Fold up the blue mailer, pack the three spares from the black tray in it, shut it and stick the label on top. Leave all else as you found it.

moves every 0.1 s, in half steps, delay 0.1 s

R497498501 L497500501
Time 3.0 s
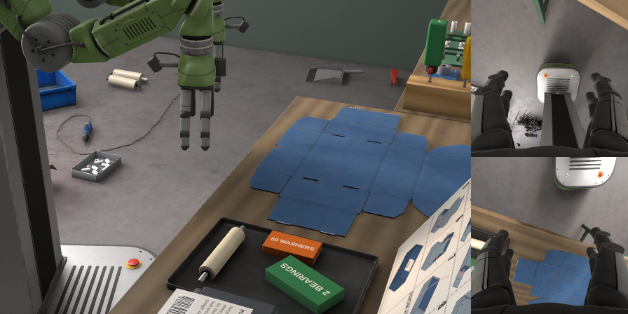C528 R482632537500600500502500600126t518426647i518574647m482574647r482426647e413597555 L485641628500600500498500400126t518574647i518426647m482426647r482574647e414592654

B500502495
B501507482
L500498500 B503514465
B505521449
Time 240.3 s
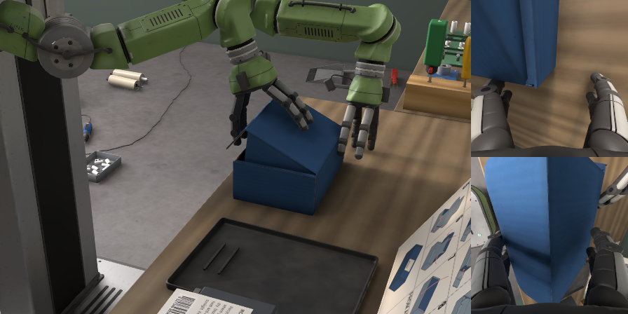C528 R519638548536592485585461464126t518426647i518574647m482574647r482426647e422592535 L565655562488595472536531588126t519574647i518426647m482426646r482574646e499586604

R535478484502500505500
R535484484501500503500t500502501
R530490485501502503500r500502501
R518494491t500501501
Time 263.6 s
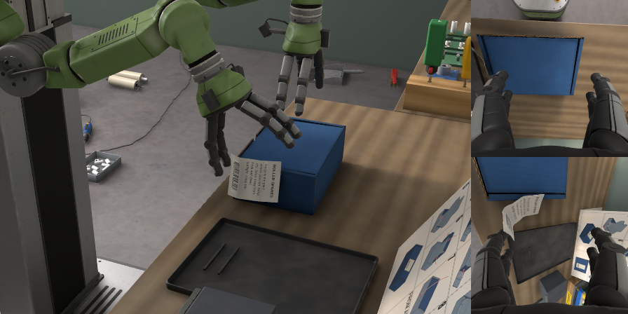C528 R508628502550585481579447469126t519428647i518574646m482574647r482426647e406599530 L532622554500600500537500593126t518574647i518426647m482426647r482575647e473577600

hold
Rt499500501
Rt499499500
R497496501
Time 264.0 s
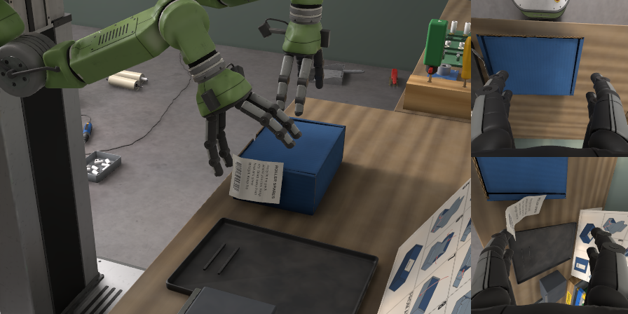C528 R508628502550585481579447469126t519430649i518574646m482574647r482426647e406599530 L532622554500600500537500593126t518574647i518426647m482426647r482575647e473577600

R497482501t500498499
R499466502t500498499
R499458502t500497499
R499460502t500497499
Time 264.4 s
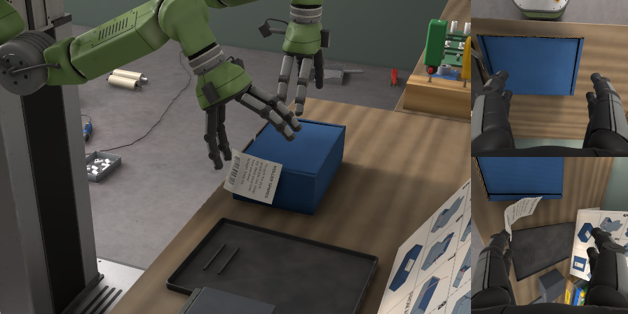C528 R508623502550585481579447469126t518428648i518575646m482574647r482426647e407598530 L532622554500600500537500593126t518574647i518426647m482426647r482575647e473577600

R497474501t500498499
Rt500498499
hold
hold
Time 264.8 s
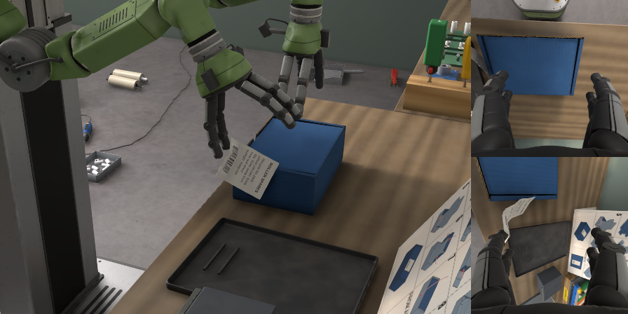C528 R508619502550585481579447469126t518425647i518575646m482574647r482426647e408597530 L532622554500600500537500593126t518574647i518426647m482426647r482575647e473577600

hold
R503476499t500501500i500493501m500494500r500506500 L505500510500516500500t500494500i500505500m500505500r500494500
R505452498i500488500m500489500r500511500 L513502519500532500500t500488500i500511500m500511500r500488500
R509440499i500488500m500489500r500511500 L518502523500538500500i500511499m500511499
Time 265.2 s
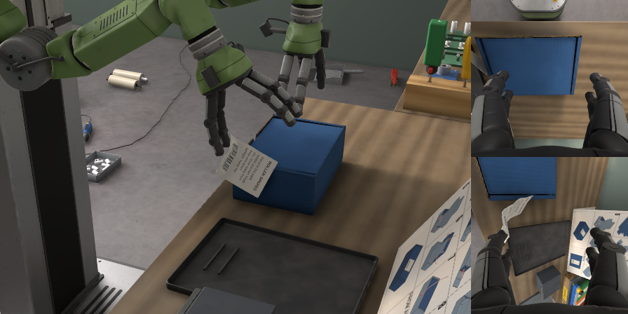C528 R509616501550585481579447469126t518425647i518571647m482571647r482430647e409596530 L533622555500600500543500590126t518571647i518429647m482429647r482571647e473578600

R508444501i500489499m500490499r500511499 L519502524500540500500t500491499i500510499m500510499r500490499
R513446506i500489500m500489500r500511500 L518502523500540500500t500494499i500510499m500510499r500490499
R517450512i500488500m500489500r500511500 L517502525500540500500t500494500i500512500m500512500r500489500
R526462524i500487500m500488500r500512500 L515502524500538500500t500494500i500512500m500512500r500488500
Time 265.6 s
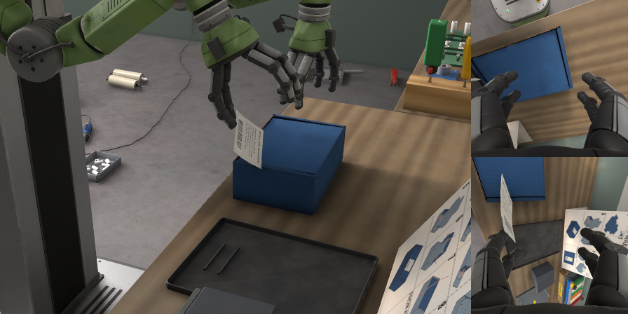C528 R511604502550585481579447469114t518426647i518556647m482556647r482444647e415592528 L537623560500600500567500574099t518559647i518443646m482443646r482557647e475580601

R533476532i500488500m500489500r500511500 L517502525501538498500t500493500i500513500m500513500r500488500
R538488538i500488500m500489500r500512500 L516502522501540498500t500493500i500512500m500512500r500488500
R539496541i500488500m500488500r500512500 L518502523500540500500t500492500i500512500m500512500r500488500
R538500543i500488500m500488500r500512500 L518502523500538500500t500492500i500512500m500512500r500488500
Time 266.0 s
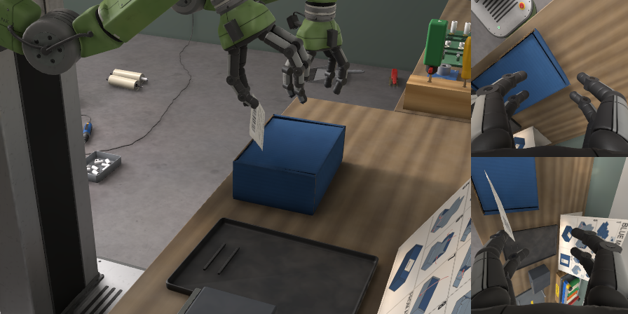C528 R518600508549585481579447469099t518426647i518541647m482543647r482458647e422588528 L541624565500600500585500552076t518550647i518458646m482458646r482543647e477582602

R536504542i500488500m500488500r500512500 L516502522500538500500t500491500i500512500m500512500r500488500
R536506542i500489500m500488500r500512500 L516502522500540500500t500491500i500512500m500512500r500488500
R536506542t500510501i500499500m500498500r500502500 L516500522498540499500t500490500i500512500m500512500r500488500
R537506540t500514502i500496499m500496499r500504499 L516502522500538500500t500488500i500512500m500512500r500488500
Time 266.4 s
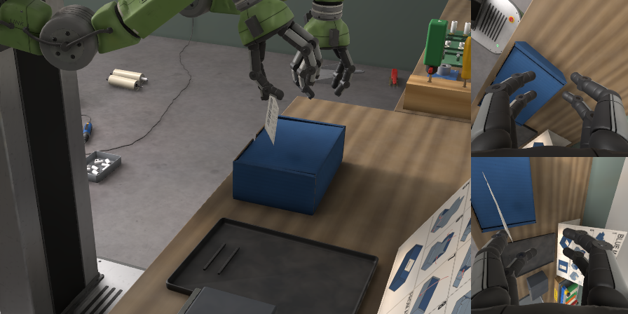C528 R527601517549585480579447469086t518426646i518528647m482529647r482471647e428587530 L545625569500600500597500526052t518540647i518472647m482472647r482529647e479584603

R537506540t500513501m500497498r500502498 L516504522501538498500t500488500i500505500m500505500r500495500
R536508542t500513500i500489498m500489498r500511498 L518502523501540498500t500488500i500505500m500505500r500495500
R536506542t500513500i500487498m500488498r500512498 L518500523500540500500t500488500r500497500
R535508541t500512499i500487497m500487498r500513498 L516502522500538500500t500498499i500506499m500506499r500493499
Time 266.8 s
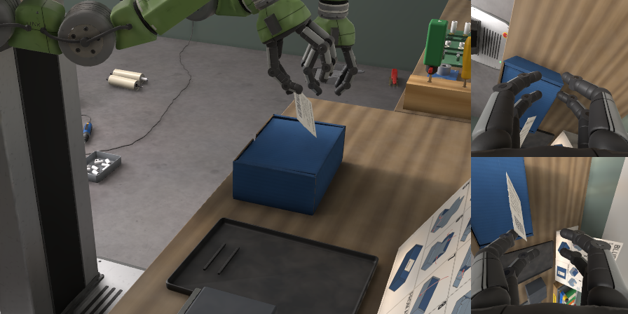C528 R535603526549585480579447469063t518444648i518522645m482524645r482477645e435585532 L548625574500600500600500498029t518525647i518480647m482480647r482520647e481586605

R533506539t500511499i500487497m500488497r500512497 L516502522500538500500t500498500i500501500m500501500r500498500
R521504524t500510499i500489498m500489498r500511498 L516502522500540500500t500498500i500501500m500501500r500499500
Rt500508499i500491498m500491498r500509498 L514500520501538498500t500493499i500505498m500505498r500495498
Rt500508499i500492499m500492499r500509499e521532501 L508500513501522498500t500498500i500499500m500499500r500501500e500480506
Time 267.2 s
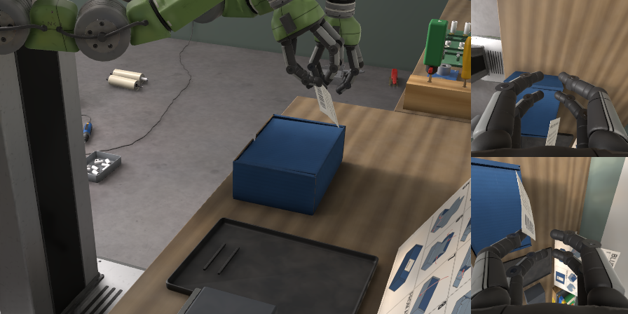C528 R541604532549585480579447469034t518458647i518508642m482510643r482491643e440584535 L552626579499600500595500470021t518520647i518483646m482483646r482517646e484587606

Rt500508499i500492499m500492499r500508499e520532503 L501498504500508500500t500499500e496476505
Rt500507499i500493499m500492499r500508499
Rt500510501i500519505m500517504r500483504
Rt500511501i500524505m500518503r500482503
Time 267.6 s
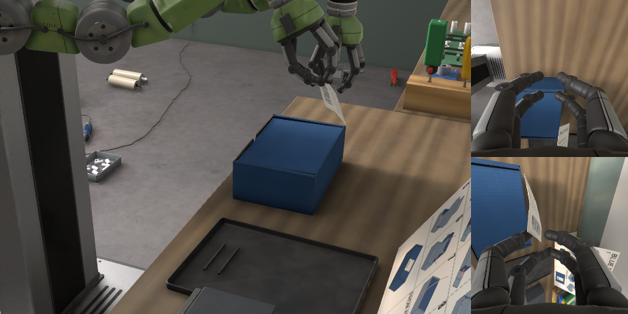C528 R540604532550585481579447469016t518467646i518500641m482507644r482494644e441585535 L553626580500600500593500463020t518518646i518483646m482483646r482517646e484585606

Rt500511501
Rt500508500r500491500
R496498499r500496500 L497498497
Rt500501500i500502500
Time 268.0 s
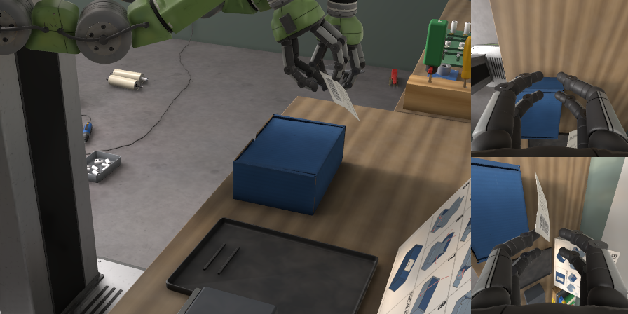C528 R541604532550585481579447469028t518480647i518523646m482524647r482477646e441585535 L553626580500600500593500463020t518518646i518482646m482482646r482517646e484585606

Rt500499500
Rt500498500
Rt501497500
hold
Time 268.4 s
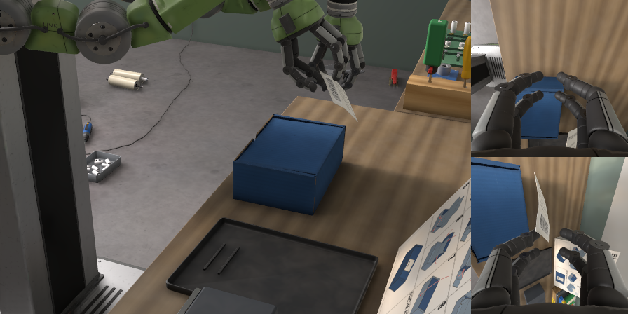C528 R540604532550585481579447469030t518479647i518524647m482524647r482476647e441585535 L553626579500600500593500463020t518518646i518482646m482482646r482517646e484585606

Rt500497500
Rt500498499
hold
hold
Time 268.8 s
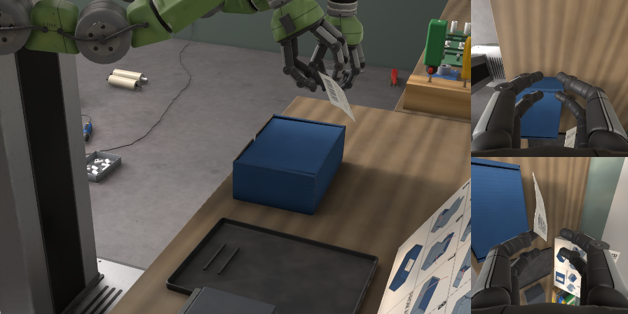C528 R540604532550585481579447469033t519476646i518524647m482524647r482476647e441585535 L553626579500600500593500463020t518518646i518482646m482482646r482517646e484585606

Rt500499500
hold
hold
R487508500500486494500
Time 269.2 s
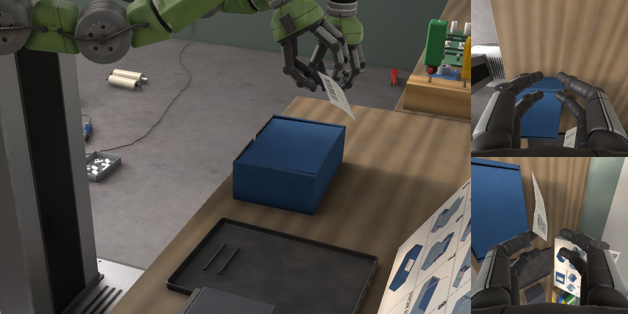C528 R541604532550585481579447469034t519475646i518524647m482524647r482476647e441585535 L553626579500600500593500463020t518518646i518482646m482482646r482517646e484585606

R478516501499472485500t499500501
R473520499498466480500
R473518499497466478500
R473518499497466478500
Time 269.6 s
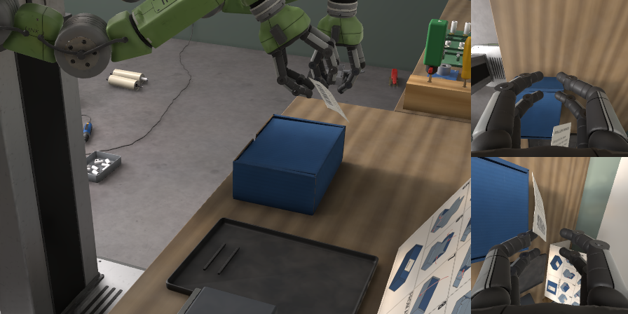C528 R537607532561579490577438484034t518475647i518525647m482524647r482476647e432591533 L553626579500600500593500463020t518518646i518482646m482482646r482517646e484585606

R474518502495468477500
R474518502493470477500 L499500502
R474520502492470474500t500501500
R472518501492472474500
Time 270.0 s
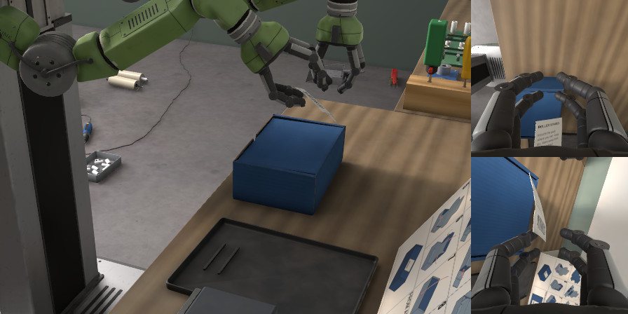C528 R532611533574567503567426503034t518475647i518525647m482524647r482476647e417599530 L553626579500600500593500463020t518518646i518482646m482482646r482517646e484585606

R472518503490472473500
R472518503489474471500t501500499
R472520503489476469500
R470520502488476468500
